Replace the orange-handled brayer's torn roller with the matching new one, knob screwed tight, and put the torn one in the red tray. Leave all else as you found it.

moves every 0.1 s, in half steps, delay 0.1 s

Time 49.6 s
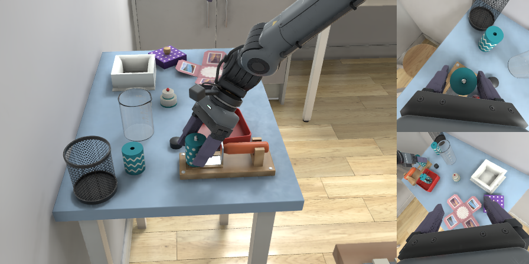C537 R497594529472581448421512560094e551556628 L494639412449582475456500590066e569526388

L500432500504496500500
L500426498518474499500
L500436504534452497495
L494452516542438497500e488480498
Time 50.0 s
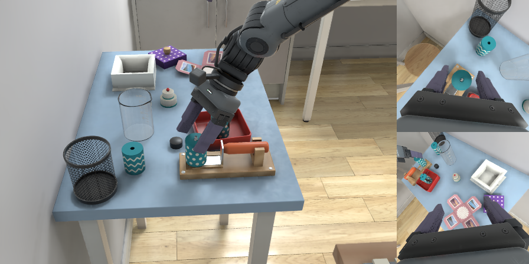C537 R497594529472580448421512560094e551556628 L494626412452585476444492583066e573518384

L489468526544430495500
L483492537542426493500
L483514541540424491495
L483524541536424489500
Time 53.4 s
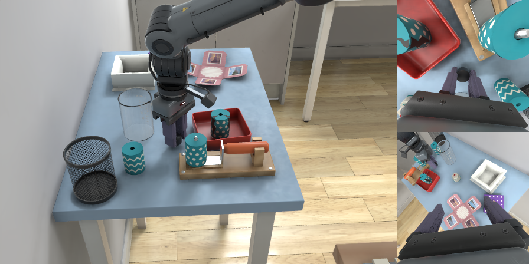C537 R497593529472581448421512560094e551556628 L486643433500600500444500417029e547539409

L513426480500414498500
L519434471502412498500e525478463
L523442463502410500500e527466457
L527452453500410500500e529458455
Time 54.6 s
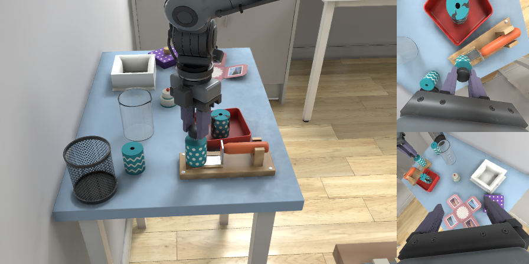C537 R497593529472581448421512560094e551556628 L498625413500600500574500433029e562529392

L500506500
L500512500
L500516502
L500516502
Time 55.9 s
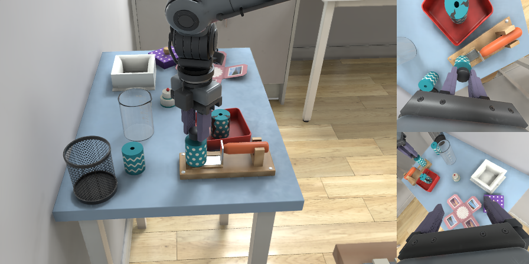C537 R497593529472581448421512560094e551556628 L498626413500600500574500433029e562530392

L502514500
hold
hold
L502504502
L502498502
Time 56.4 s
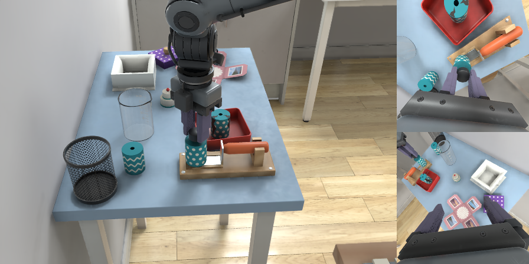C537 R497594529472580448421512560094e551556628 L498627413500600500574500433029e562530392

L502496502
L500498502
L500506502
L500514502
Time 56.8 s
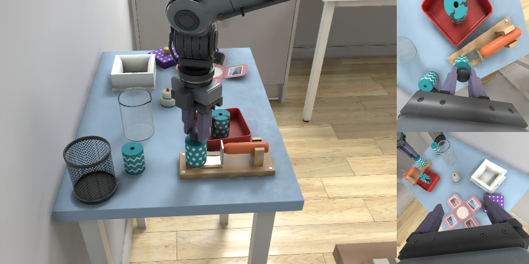C537 R497593529472581448421512560094e551556628 L498626413500600500574500433029e562530392

L502512500
hold
hold
hold
L502502500500546500500
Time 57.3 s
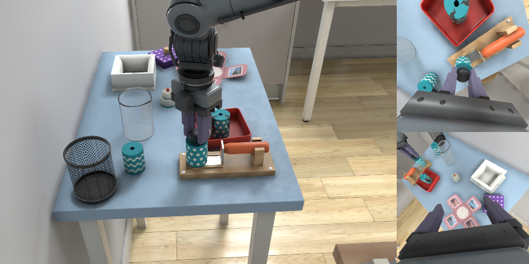C537 R497593529472581448421512560094e551556628 L498628413500600500574500433029e562530393

L502502500500594500500
L502502500500612500500
L502502500500612500500
L500502500500612500500e490484498
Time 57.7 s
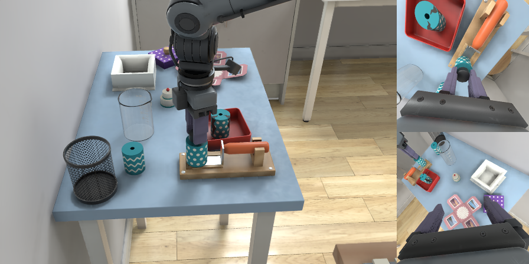C537 R497593529472581448421512560094e551556628 L498628413500600500516500401029e562528392

L500502500500612500500
L500502500500612500500
L500502500500612500500
L502502502500612500500
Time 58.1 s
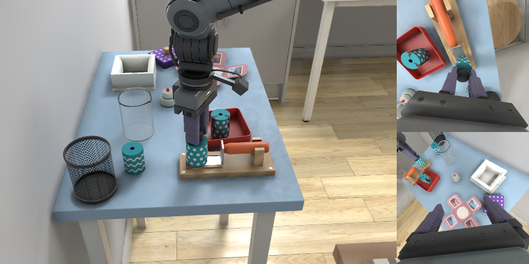C537 R497594529472581448421512560094e551556628 L498628413500600500435500424029e560525392

L502502502500612500500
L500502502500612500500e490484498
L502502500500612500500
L502502500500612500500
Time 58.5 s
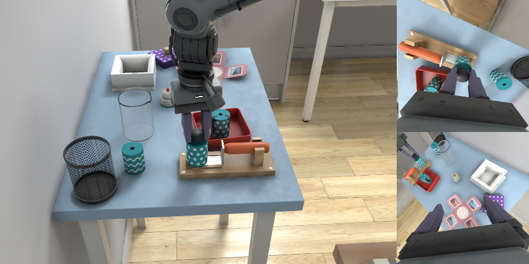C537 R497594529472580448421512560094e551556628 L498628413500600500400500500029e558522391

L502502502500612500500
L502502502500612500500
L502502500500612500500
L500502500500612500500e492484500
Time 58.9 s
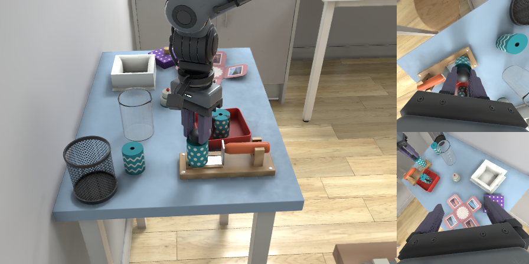C537 R497593529472580448421512560094e551556628 L498628413500600500435500576029e557520391

L502502500500612500500
L502502500500612500500
L502502500500612500500
L500502500500612500500
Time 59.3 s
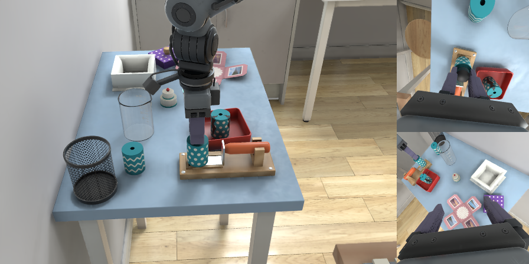C537 R497593529472581448421512560094e551556628 L498628413500600500515500599029e555517391

L500502500500612500500
L500500500500612500500e488482502
L500500498500612500500
L500500500500612500500
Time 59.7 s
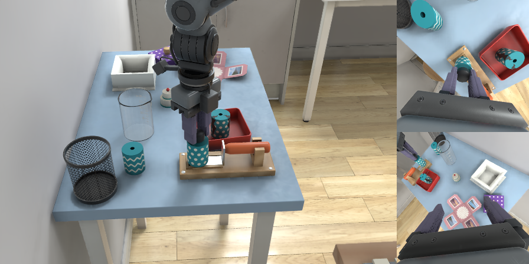C537 R497593529472581448421512560094e551556628 L498628413500600500585500553029e553513392

L500500500500604500514
L500500498500562500500
L498500498500520500500
hold
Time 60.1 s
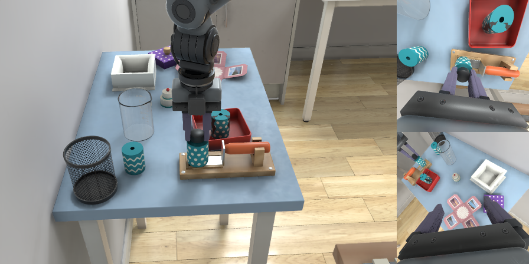C537 R497594529472581448421512560094e551556628 L498628413500600500600500495033e552512392

L500500500500500500500
hold
L500500500500492500500
L500500502500452500500
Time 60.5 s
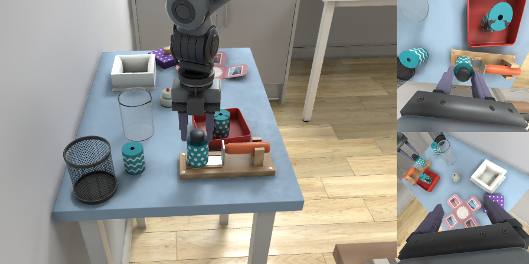C537 R497594529472581448421512560094e551556628 L498628413500600500600500496043e552512392

L500500500500410500500
L500500500500392500500
L500500500500388500500
L500500500500388500500e502508500
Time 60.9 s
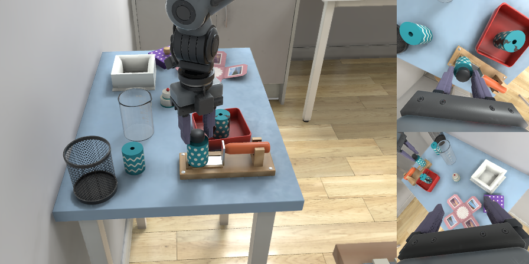C537 R497593529472581448421512560094e551556628 L498628413500600500581500559043e554515391

L500500500500388500500
L498500500500388500500
L502502500500388500500
L500500500500388500500
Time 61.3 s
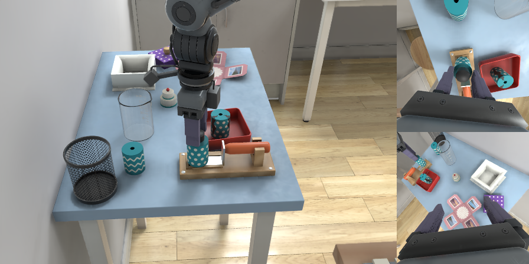C537 R497593529472581448421512560094e551556628 L498628413500600500507500600043e556518391

L500500500500388500500
L500500500500388500500
L500500500500388500500
L500500500500390500500
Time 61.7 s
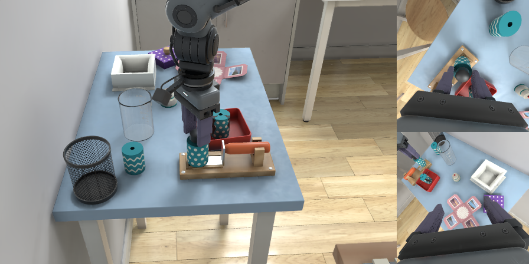C537 R497593529472581448421512560094e551556628 L498628413500600500429500570043e558521391

L500500500500390500500e500508502
L500500500500388498500
L500500500500388500500
L500502500500388500500
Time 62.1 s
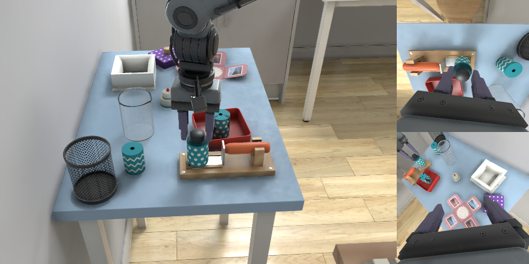C537 R497593529472581448421512560094e551556628 L498628413500600500400500492043e559523391

L500500500500388500500
L500500502500388500500
L500500502500388500500
L500500500500388500500e504508502
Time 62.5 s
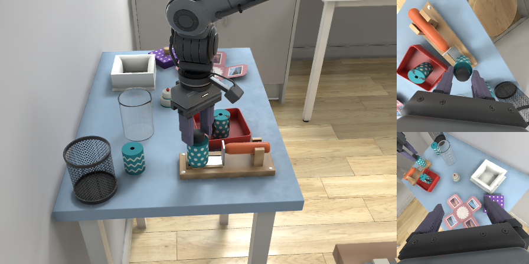C537 R497593529472581448421512560094e551556628 L498628413500600500441500419043e560526392

L500500500500390500500
L500500500500390500500
L500500500500388500500
L500500498500388500500
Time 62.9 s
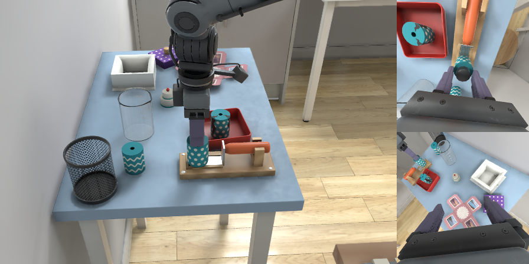C537 R497594529472581448421512560094e551556628 L498628413500600500523500403043e562529392

L500500498500396500460e504508502
L500500500502436500460
L500500502500478500460
L500500500500498500464
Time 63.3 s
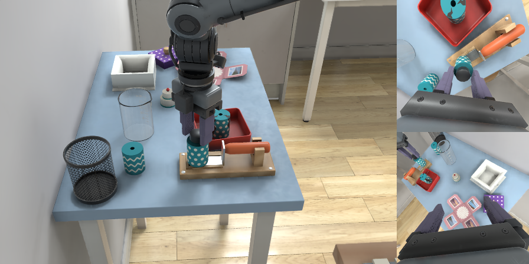C537 R497593529472581448421512560094e551556628 L498628413500600500575500433030e562530393

hold
L500500500500500500500
hold
hold
L500500500500548500500
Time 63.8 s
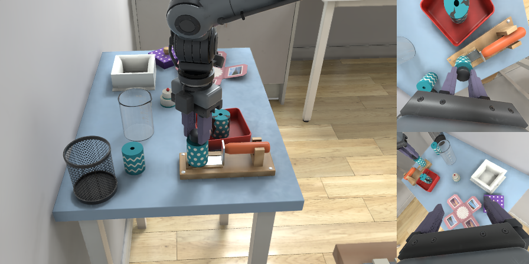C537 R497594529472581448421512560094e551556628 L498628413500600500575500434029e562530393

L500500500500596500500
L500500500500610500500
L500500500500612500500
L500500500500612500500
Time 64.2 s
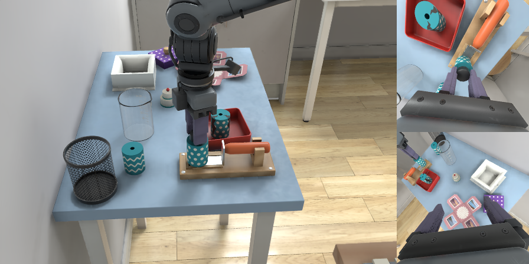C537 R497594529472581448421512560094e551556628 L498628413500600500516500401029e561528392

L500500500500612500500e492482496
L500500498500612502500
L500500498500612502500
L500502500500612500500
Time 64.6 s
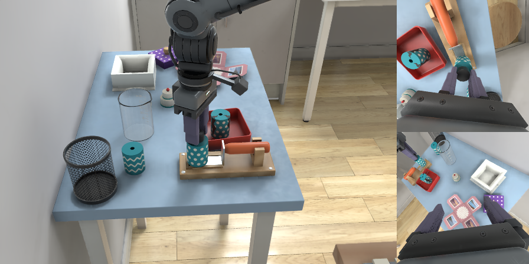C537 R497594529472581448421512560094e551556628 L498628413500600501435501424029e560525392

L500502500498612500500
L500500500500612502500
L500500500500612502500
L500500500500612500500e492484498
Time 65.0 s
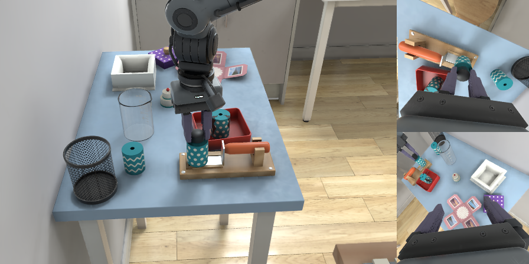C537 R497594529472581448421512560094e551556628 L498628413500600501400500499029e559523391

L500500500500612500500
L500500500500612500500
L500500500500612500500
L500500500500612500500
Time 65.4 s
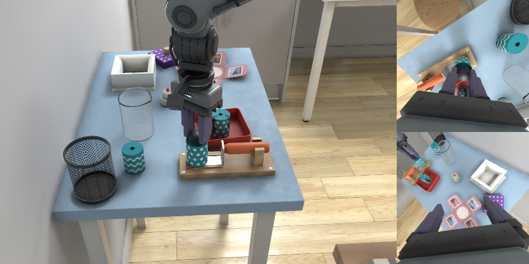C537 R497593529472581448421512560094e551556628 L498628413500600500435500576029e557520391

L500500500500612500500e490484500
L500500500500612500500
L500500500500612500500
L500500500500612500500
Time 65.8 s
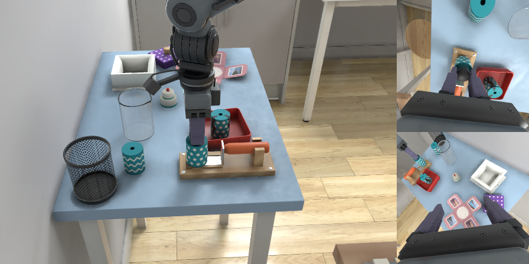C537 R497594529472581448421512560094e551556628 L498628413500600500515500599029e555517391

L500500500500612500500
L500500500500612500500
L500500502500612500500e484482504
L500500502500612498500
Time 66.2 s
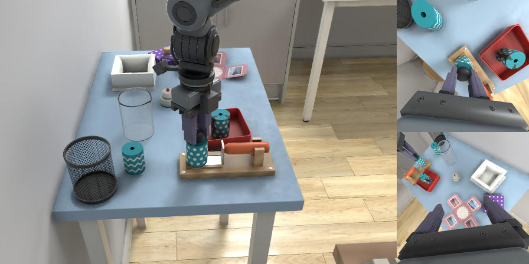C537 R497593529472581448421512560094e551556628 L498628413500600500585500553029e553513392

L500500500500602500513
L502500500502564500500
hold
hold
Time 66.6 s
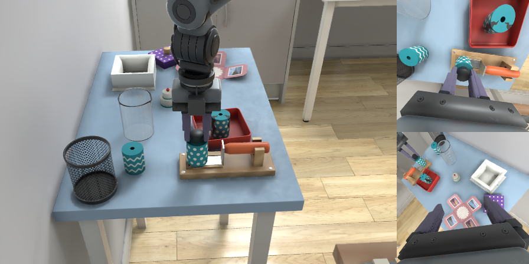C537 R497594529472581448421512560094e551556628 L498628413500600500600500495033e552512392

hold
hold
L500500500500492500500
L500500500500452500500
